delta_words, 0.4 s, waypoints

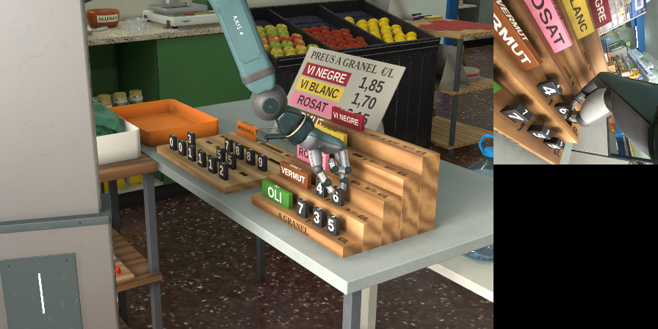R 185 519 1359, 26 92 -31, 87 -8 49, 6, tips 15 31 124, 16 59 126, 7 45 64. Base. Camera 1398, 0 33 95, 100 1 0

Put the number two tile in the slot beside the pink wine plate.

R left 26 up 36 away 20 tipaway 2 tipleft 1 open 7t500496500i499508500m500497507 B500500500
